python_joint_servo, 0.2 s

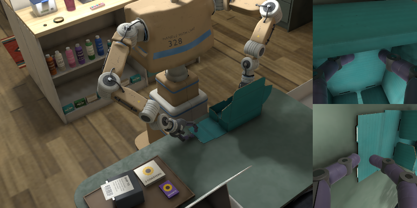R joints 71 51 -95 86 -39 26 39, 410 -204 29, 4 72 -69, 4 69 72, 12, tips 0 -15 146, 0 14 147. L joints 97 18 -125 97 -35 -10 -15, 435 88 23, 23 -32 -92, 97 2 23, 34, tips 0 28 147, 0 -23 146. Torso joints 411. Base. Camera 1356 -911 1196, -67 38 -64, 55 83 -9
right.servo_j([1.246, 0.895, -1.660, 1.500, -0.684, 0.446, 0.688])
right.gripper.move(0.012)
right.move_thumb(0.000, -0.015, 0.146)
right.move_index(0.000, 0.014, 0.147)
left.servo_j([1.687, 0.307, -2.179, 1.698, -0.605, -0.168, -0.257])
left.gripper.move(0.034)
left.move_thumb(0.000, 0.028, 0.147)
left.move_index(0.000, -0.023, 0.146)
torso.move(0.411)
base.move(0.000, 0.000, 0.000)

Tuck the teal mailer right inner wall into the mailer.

right.servo_j([1.243, 0.855, -1.667, 1.449, -0.685, 0.462, 0.670])
left.servo_j([1.663, 0.299, -2.190, 1.685, -0.591, -0.196, -0.267])
left.gripper.move(0.057)
left.move_index(0.000, -0.046, 0.151)
